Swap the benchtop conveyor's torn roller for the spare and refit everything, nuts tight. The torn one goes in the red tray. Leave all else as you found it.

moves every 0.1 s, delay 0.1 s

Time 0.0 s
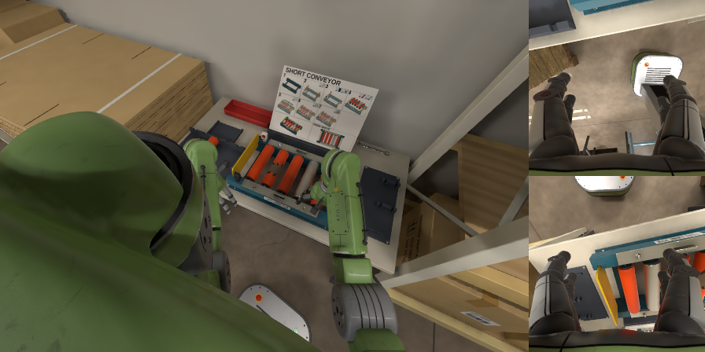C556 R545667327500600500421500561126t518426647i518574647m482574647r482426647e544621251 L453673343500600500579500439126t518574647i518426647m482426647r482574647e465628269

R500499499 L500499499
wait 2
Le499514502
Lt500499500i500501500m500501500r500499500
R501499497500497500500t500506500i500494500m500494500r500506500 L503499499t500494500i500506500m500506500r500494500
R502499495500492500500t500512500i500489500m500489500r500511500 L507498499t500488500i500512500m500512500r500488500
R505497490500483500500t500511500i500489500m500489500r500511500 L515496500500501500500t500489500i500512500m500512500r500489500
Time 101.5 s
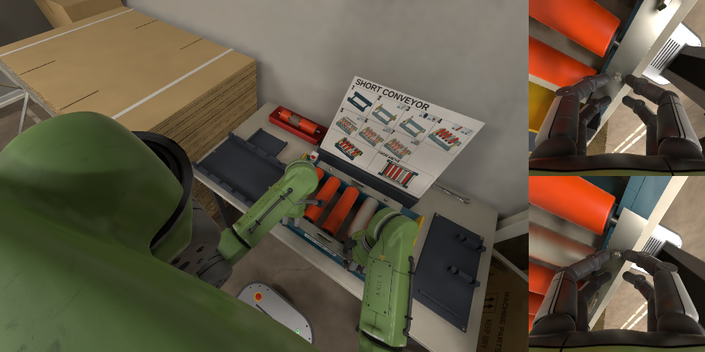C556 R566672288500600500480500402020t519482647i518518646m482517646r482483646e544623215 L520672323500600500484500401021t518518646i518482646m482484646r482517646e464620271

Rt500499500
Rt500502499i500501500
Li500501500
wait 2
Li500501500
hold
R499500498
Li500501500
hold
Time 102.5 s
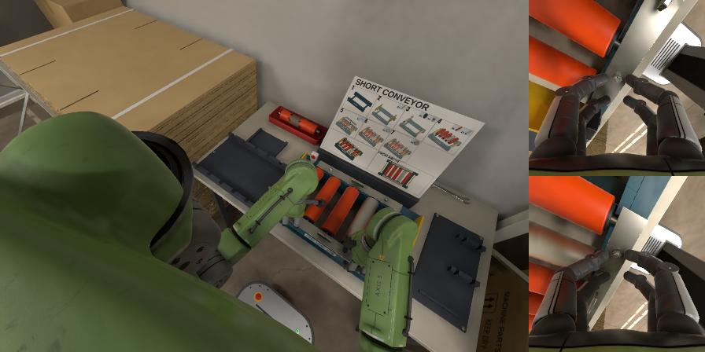C556 R565672288500600500480500402021t519481646i518518646m482518647r482482646e544623215 L520672323500600500484500401021t518518647i518481647m482483646r482518646e464620271

Ri500500501 Li500502500
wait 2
R499498499 L500497499
R499494499 L500494499
R500487500 L500487500i500499500e502497502
R500480500i500500499e501495504 L499480500e503495503
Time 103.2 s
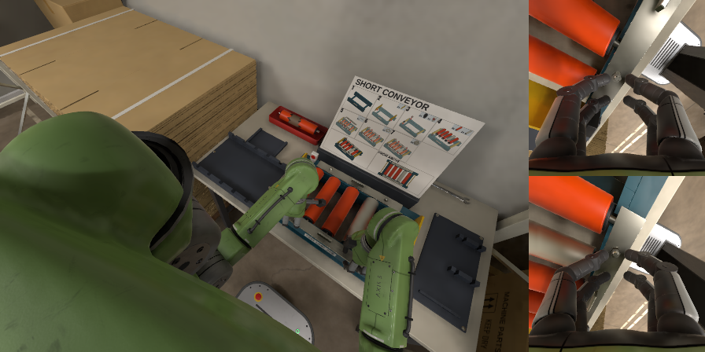C556 R565670288500600500480500402021t519481646i518519647m482518647r482482646e544623215 L520670323500600500484500401019t518518647i518483647m482483646r482518646e464620271

R500474499 L499474500
R500471500t500498500i500502499m500503500r500497500 L499471499t500502500i500497500m500497500r500502500
R500469500t500492500i500508500m500508500r500492500e501489504 L500468499t500508500i500492500m500491500r500508500e505486504
R499470499t500488500i500512500m500512500r500488500e502495505 L500469499t500512500i500488500m500487500r500512500e506490505
R499476500e501499505 L500476500e505493505
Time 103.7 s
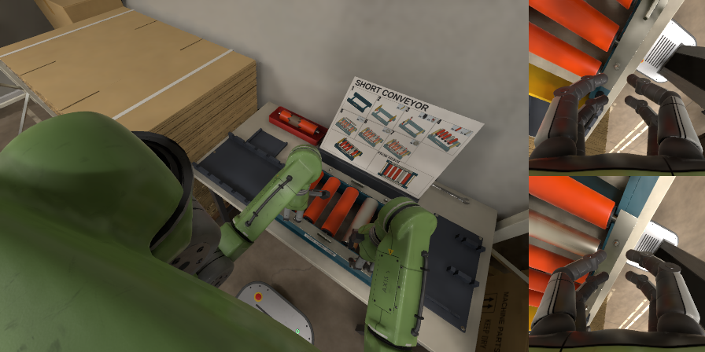C556 R565657288500600501480501402030t519476646i518523646m482523647r482477646e545619217 L520657323500600500484500401030t518523647i518478647m482477646r482523646e465615272

R500484500e501500505 L499485500e503494503
R500492500 L499493499m500498500e502496502
hold
hold
hold
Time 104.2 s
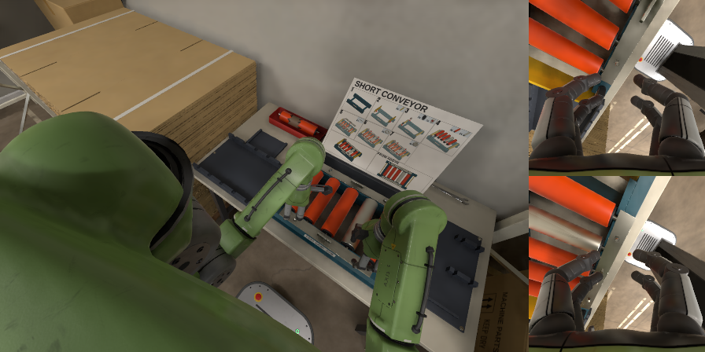C556 R565652288500600500480500402045t519469646i518530646m482530647r482469646e545618219 L520652323500600500484500401045t518531647i518470647m482470646r482530647e467614273

hold
hold
hold
hold
hold
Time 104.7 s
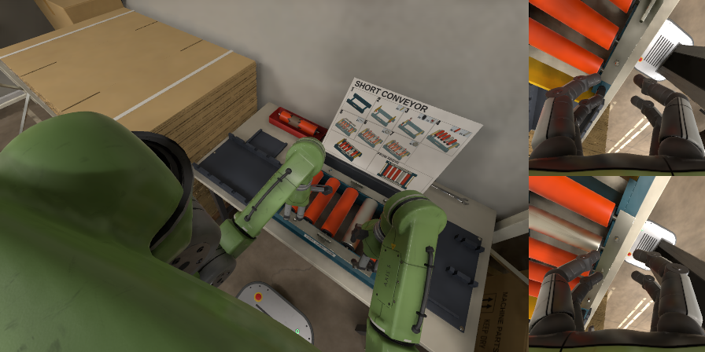C556 R565652288500600500480500402046t519469646i518530646m482530647r482469646e545618219 L520652323500600500484500401045t518531647i518470647m482470646r482531647e467614273

hold
hold
hold
hold
hold
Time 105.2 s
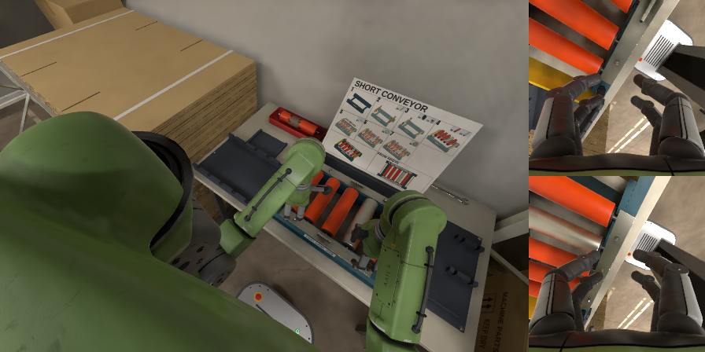C556 R565652288500600500480500402046t519469646i518530646m482530647r482469646e545618219 L520652323500600500484500401045t518531647i518470647m482470646r482531647e467614273

done
